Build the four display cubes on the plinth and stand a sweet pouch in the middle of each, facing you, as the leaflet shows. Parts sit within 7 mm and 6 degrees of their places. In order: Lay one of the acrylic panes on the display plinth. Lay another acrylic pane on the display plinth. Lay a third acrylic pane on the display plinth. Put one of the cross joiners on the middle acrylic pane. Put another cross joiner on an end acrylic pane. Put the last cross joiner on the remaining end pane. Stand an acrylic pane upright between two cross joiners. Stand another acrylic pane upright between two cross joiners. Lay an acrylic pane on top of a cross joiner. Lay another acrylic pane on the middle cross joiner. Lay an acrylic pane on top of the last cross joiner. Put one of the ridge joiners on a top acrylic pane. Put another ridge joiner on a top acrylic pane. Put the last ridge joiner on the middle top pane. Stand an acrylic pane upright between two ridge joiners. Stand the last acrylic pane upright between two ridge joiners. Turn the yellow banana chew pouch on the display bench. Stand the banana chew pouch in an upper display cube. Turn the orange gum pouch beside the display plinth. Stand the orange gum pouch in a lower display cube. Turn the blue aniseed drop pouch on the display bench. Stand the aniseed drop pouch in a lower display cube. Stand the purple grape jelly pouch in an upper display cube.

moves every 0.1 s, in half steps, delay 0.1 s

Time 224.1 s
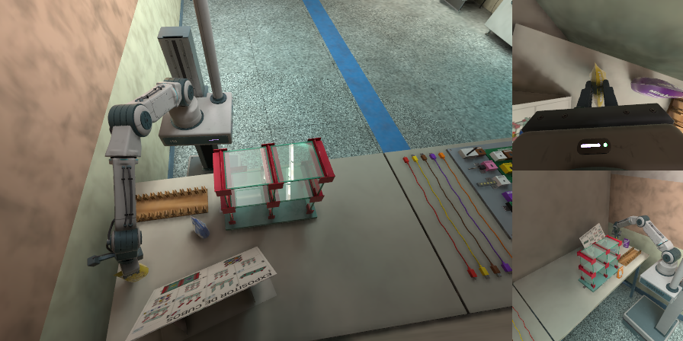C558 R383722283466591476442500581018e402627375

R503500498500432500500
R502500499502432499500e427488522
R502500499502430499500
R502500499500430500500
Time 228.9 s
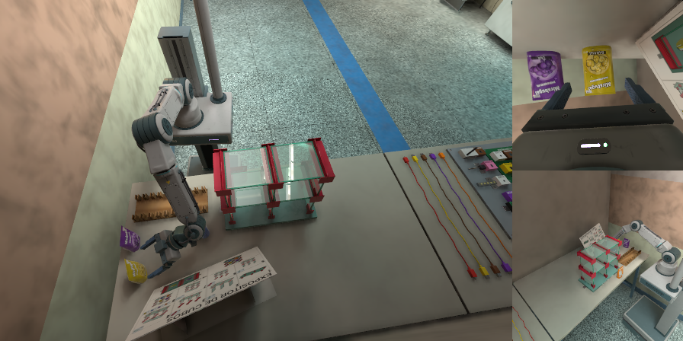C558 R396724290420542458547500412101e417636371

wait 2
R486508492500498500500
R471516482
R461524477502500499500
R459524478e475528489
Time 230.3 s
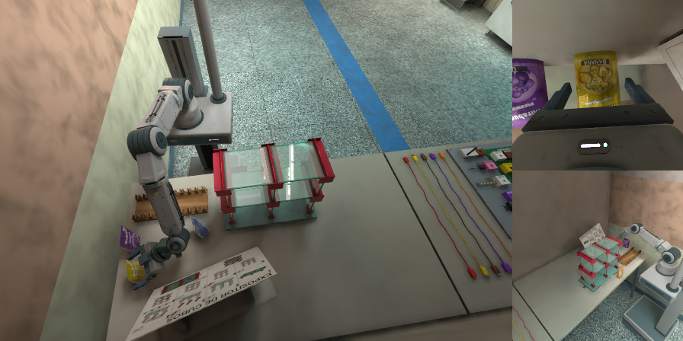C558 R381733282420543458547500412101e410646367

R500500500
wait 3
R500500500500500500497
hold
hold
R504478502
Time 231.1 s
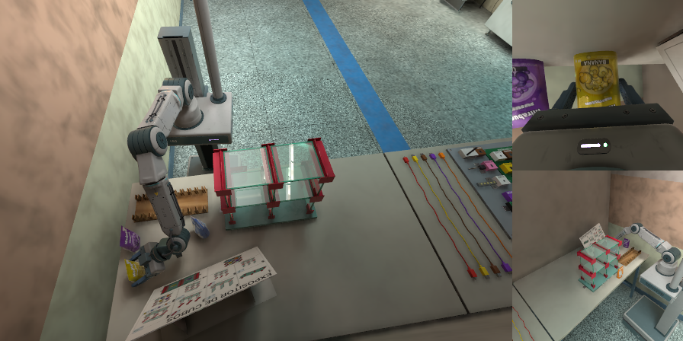C558 R381733282420543458547500412077e410646367

R511456507
R528436516
R544436523e508444521
R545444522e511452519
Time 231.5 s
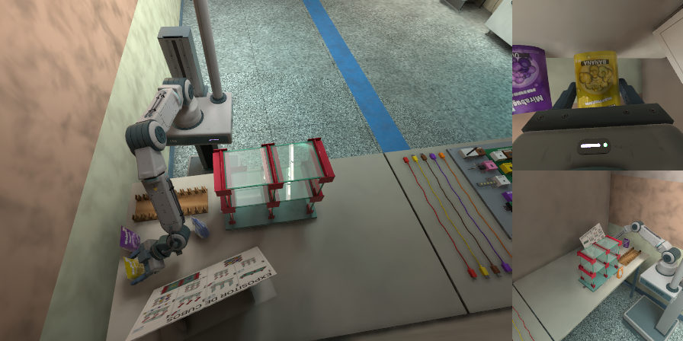C558 R385724284420543457547500412077e411637370

R533460518
R518478511
hold
R498498501
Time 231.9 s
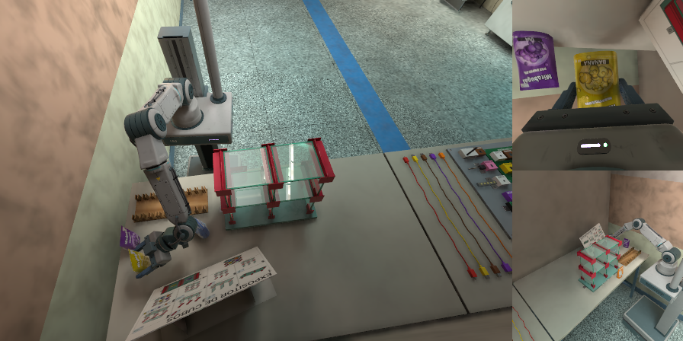C558 R391717287420543458547500412077e413632372

hold
hold
hold
R502500499 B496500499
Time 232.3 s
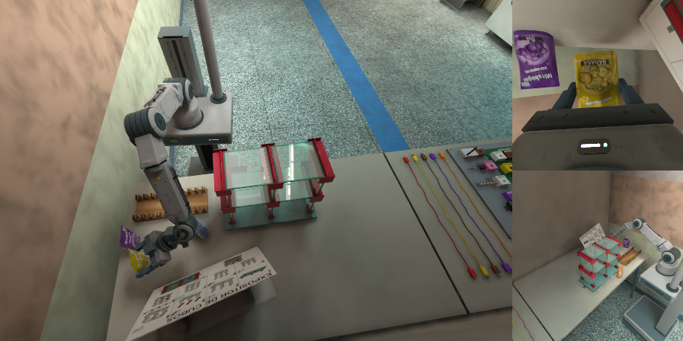C558 R391716287420543458547500412077e413632372

B484500499
B468500500
B454500500
B446500501
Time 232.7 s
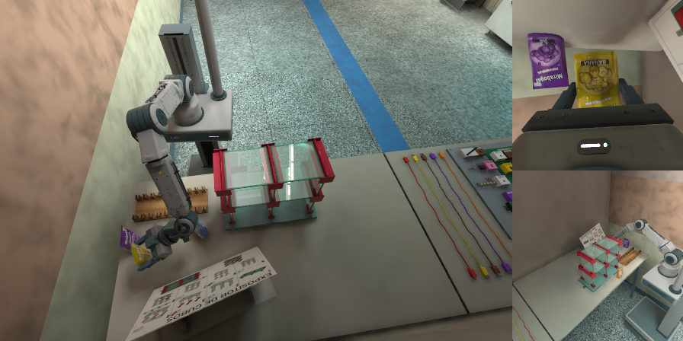C558 R391717295420543458547501412077e413632378

B445500500
B451500500
B464500500
B480500500
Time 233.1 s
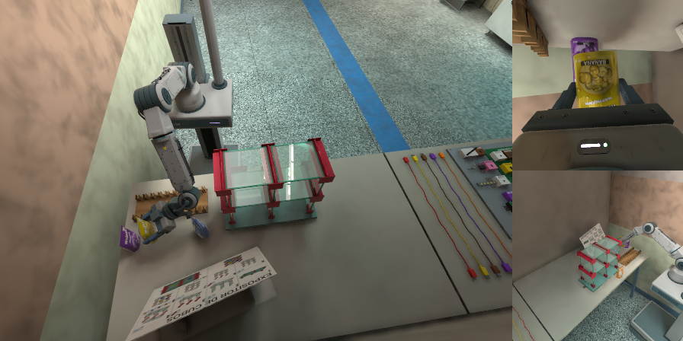C558 R390716317420543458547500412077e412632400

hold
hold
hold
hold
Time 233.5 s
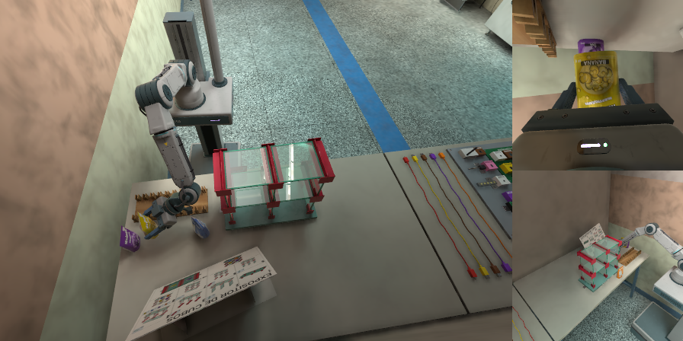C558 R390717320420543458547501412077e412632405

hold
hold
R504486511500494500500
R511472526499488498500
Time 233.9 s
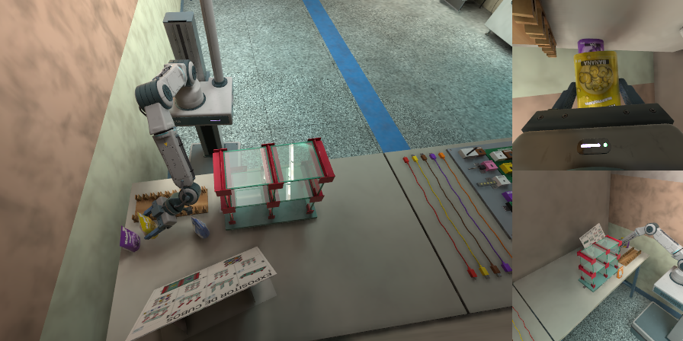C558 R390717320420543458547501412077e412632405

R522462554497484499500
R533466580499482498500
R543462598499478498500
R549454603499476498500e503410568
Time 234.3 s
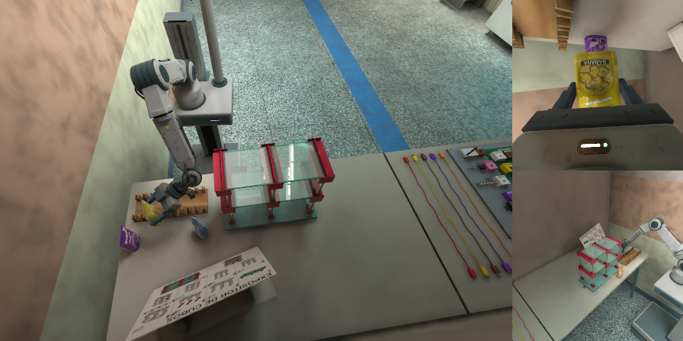C558 R395709333426543448558499418077e412619412

R556446604500474500500e502412575
R562442598503472501500
R573442594503474501500
R580444590503478501500
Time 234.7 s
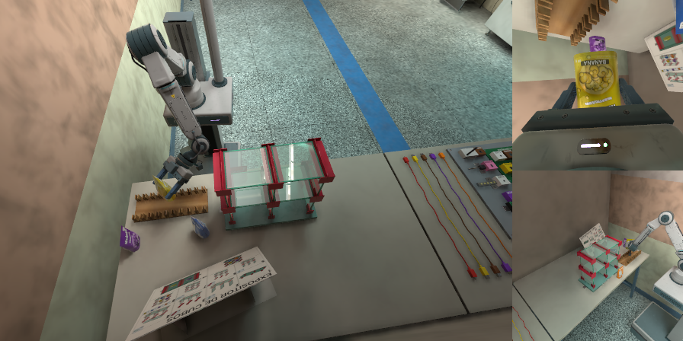C558 R409697356440543433574499433077e414597432

R589454585502482499500
R597462582502486499500
R604474578501488502500
R611480574501488502500
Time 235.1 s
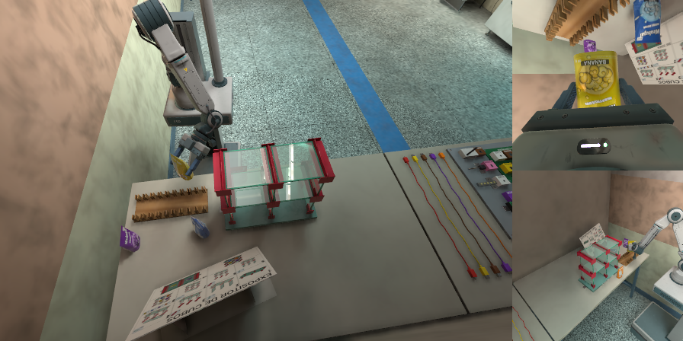C558 R428689373448544427582500442077e421589445

R617484566500482500500
R623482556500474500500
R629480543500462500500e524494521
R634480528498450501500e514494520
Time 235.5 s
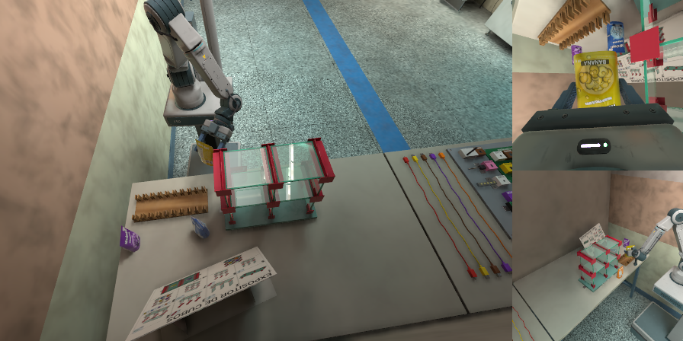C558 R450686385459544420589500454077e427587450

R637486513498440501500e510496513
R633494501498434501500
R611506491498442501500
R581518485498454501500
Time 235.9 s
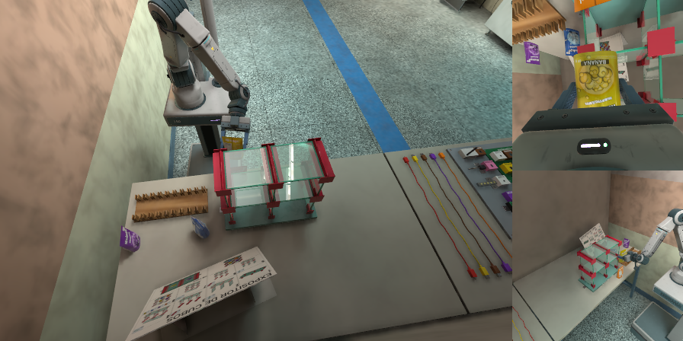C558 R479684387499542409600501499077e430587452

R548516475500470500500
R521508469500484500500
R504502479
R499502491
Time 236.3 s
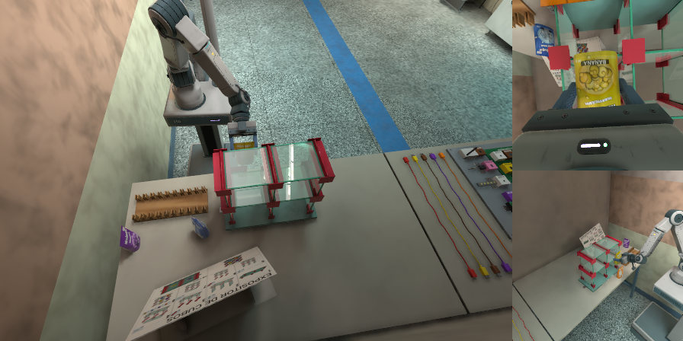C558 R486686382512542410599501513077e430589448

R501500497
hold
hold
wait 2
R500500477499498498500
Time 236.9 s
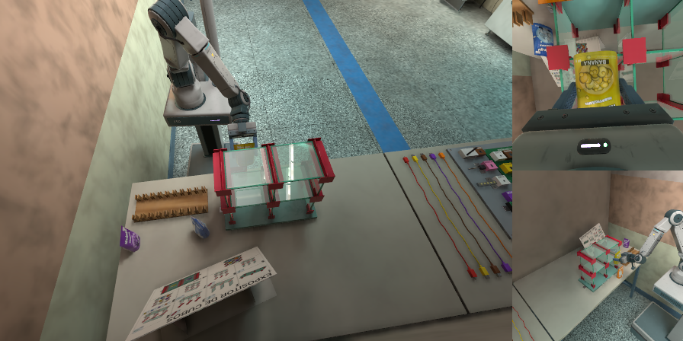C558 R486686382512542410599501513077e430590447

R503500454
R507502436
R507502433
R509500432
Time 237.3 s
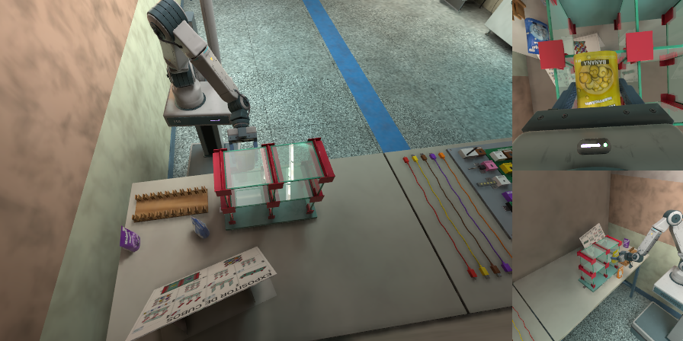C558 R487686372513542410599500514077e429592442

R507500433
R508500435
R507502440
R505508458
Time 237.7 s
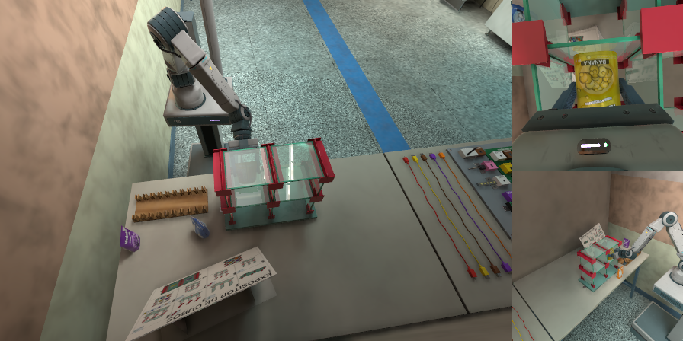C558 R489687360513542410599500514077e429596438

R503514477e498518476
R500510493
hold
hold
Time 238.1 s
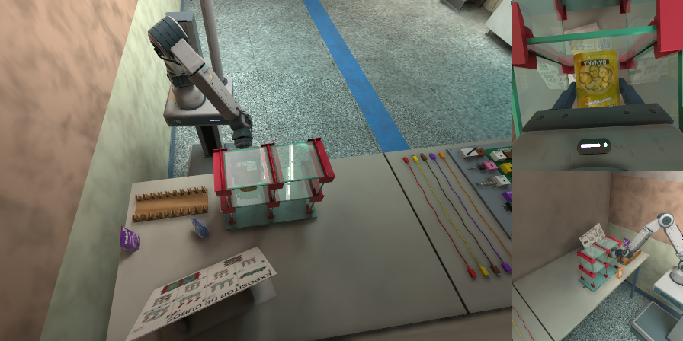C558 R490688354513541410599500514077e429599433

hold
hold
R500500500500500500500
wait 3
R500500500500500500521
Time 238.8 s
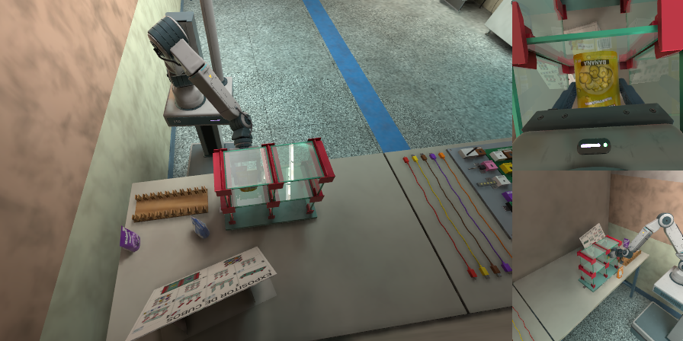C558 R490688353513541410599500514077e429599433

hold
hold
hold
R499500503
R498500520
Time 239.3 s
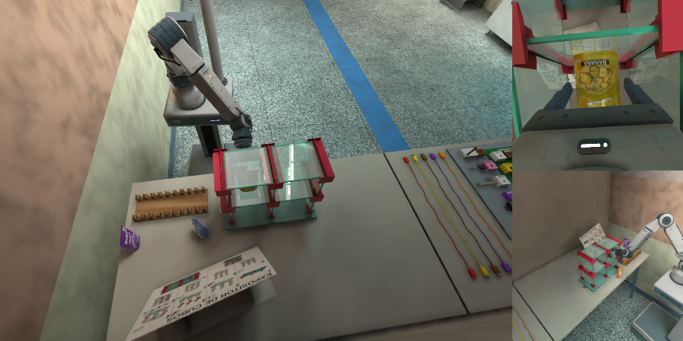C558 R490688353513541410599500514098e429599433

R493500543
R491498575
R488498598
R486496603502500499500
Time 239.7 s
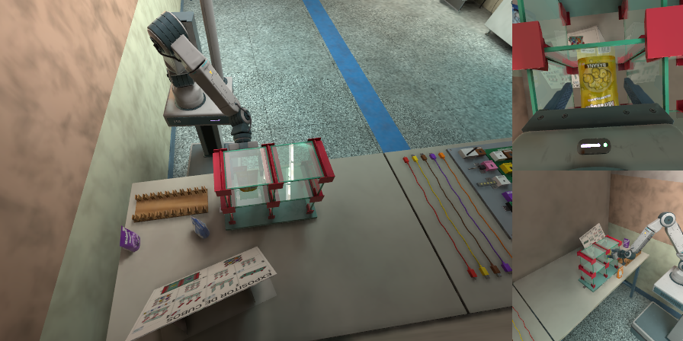C558 R489688362513541410599500514098e429596437

R487496593
R489500572508508493500
R491504547517518485500
R489510529531530477500
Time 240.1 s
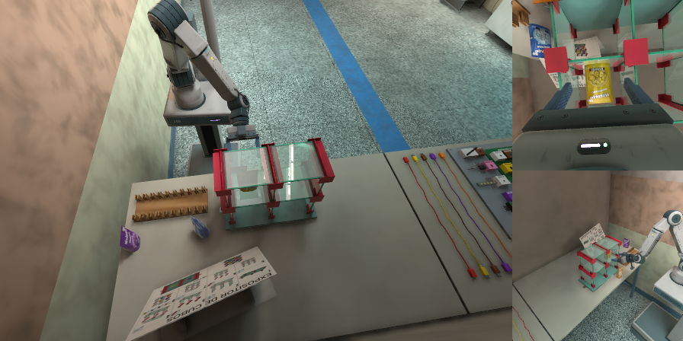C558 R486688381512543410599498513098e429590446

R485516525538540471460
R484520523542546469460e481494504
R483524519542548469462
R484526512542548469500
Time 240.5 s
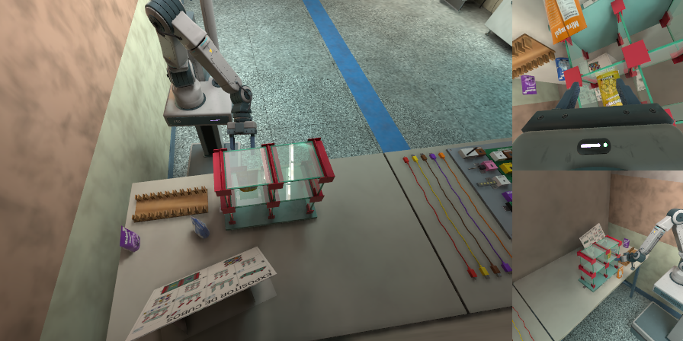C558 R483691387500562422596479484058e427588449

R483526507540550470500
R485524506541552471500
R487526505541552471500
R487526505542552473500
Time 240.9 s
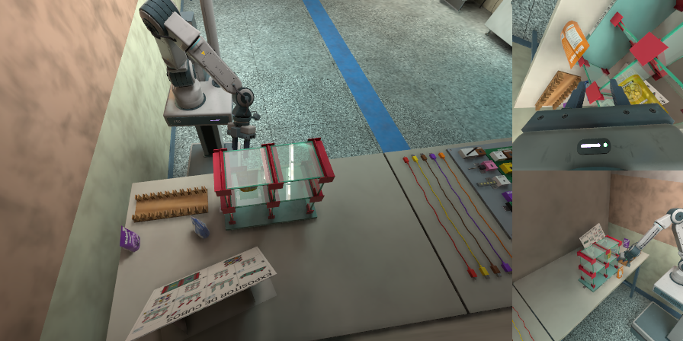C558 R480696389492583445578471444046e423589446

R489524504540552474500
R490524503540554477500
R489526502541554479500e465536444
R494526501538548482500
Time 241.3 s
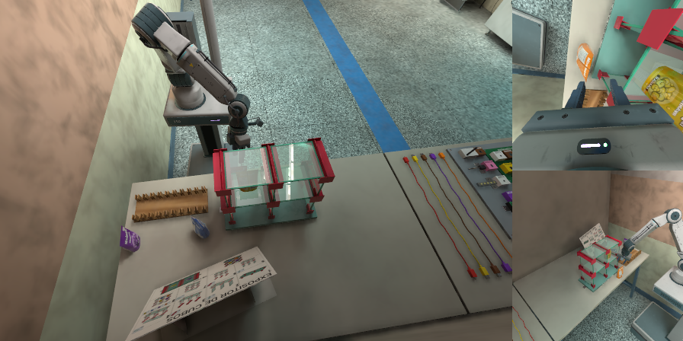C558 R478701390493596474545480413046e418593438

R493524500533540485500
R497526502522528490500
R498528501510514494500
R500522500
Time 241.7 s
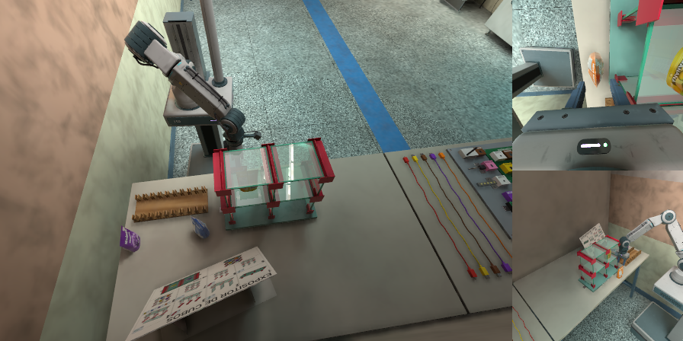C558 R477706390500600499516499401046e412600428

R500510500500500500500
R501502502
hold
R500500500
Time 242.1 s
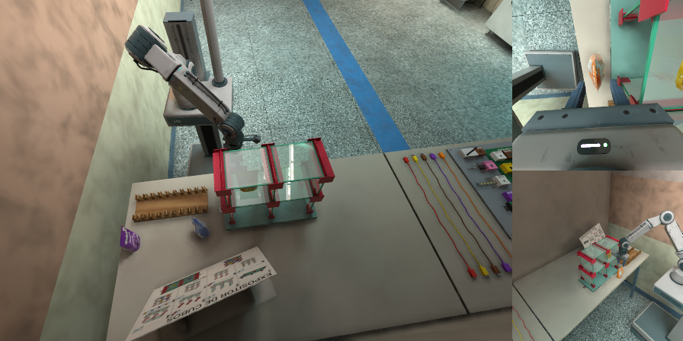C558 R477709390501600500514500401046e412602427

hold
hold
R498520501501500502500
R499542503
R499556503501502502500
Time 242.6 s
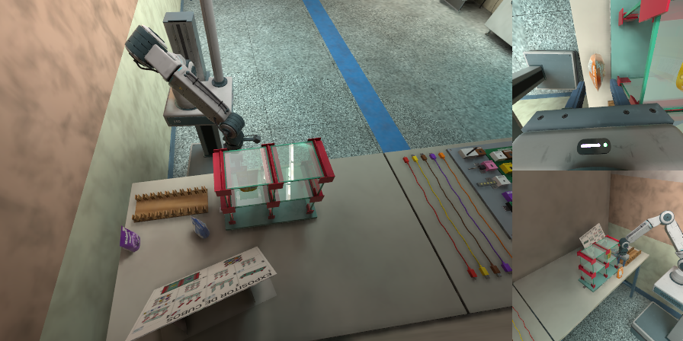C558 R477710390500600500514500401046e413602426

R498556501
R498550501
R500540500
R500522500
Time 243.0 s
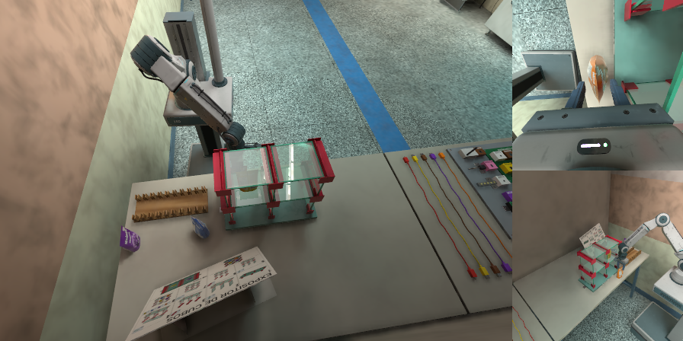C558 R477722390499600501513501401046e416608421

hold
hold
R500500500500500500497
hold
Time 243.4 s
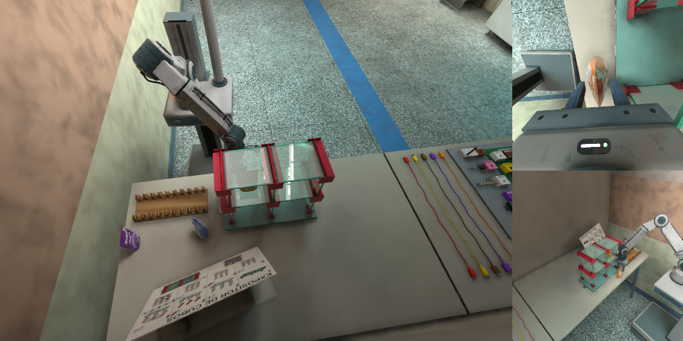C558 R477724390499600500513501401046e417609420

R500500500500500500497
hold
R500498500500500500497
hold
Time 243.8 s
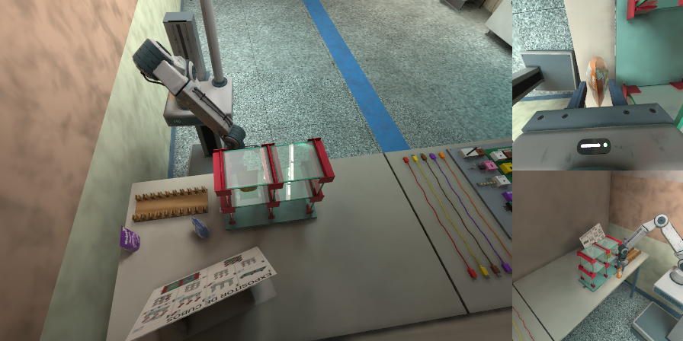C558 R477724390499600501513501401038e417609420

R500500500500500500497
hold
R500500500500500500497
hold
